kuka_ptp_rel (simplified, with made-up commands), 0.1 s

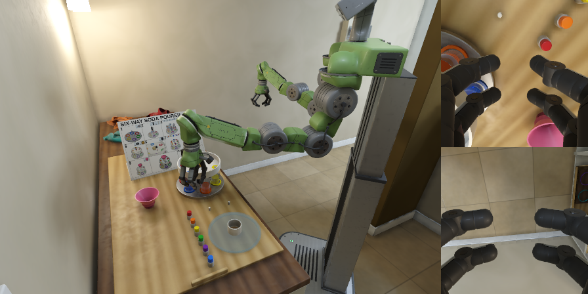R joints 34 14 81 18 119 149 43, 495 -479 194, 0 0 -100, 75 66 0, 34, tips 19 -25 130, 18 25 130, -18 24 130, -18 -25 130. L joints 28 16 71 25 57 -144 -70, 537 437 156, 0 0 -100, 15 99 0, 27, tips 19 22 147, 18 -22 147, -18 -22 147, -18 21 146. Torso joints 744. Base. Camera 139 1122 719, 34 -82 -46, -93 -38 -1

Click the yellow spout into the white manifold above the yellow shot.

R: GRIP(34.2)
L: PTP_REL {A1 2.28, A2 0.44, A3 -2.31, A4 0.59, A5 -1.70, A6 2.73, A7 0.40}
L: GRIP(27.0)
